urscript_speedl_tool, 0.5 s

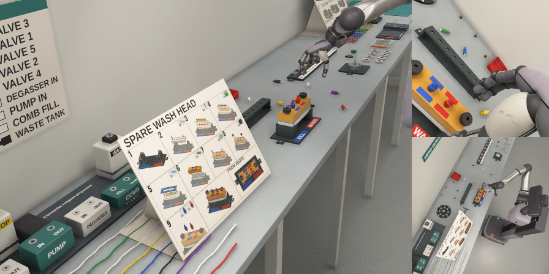R 318 512 1419, -2 100 -1, -86 -1 52, 52, tips 12 7 105, 20 71 105, 5 72 105, -8 34 55. Base. Camera 711, -2 45 89, 100 5 0

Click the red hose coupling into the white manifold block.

halt
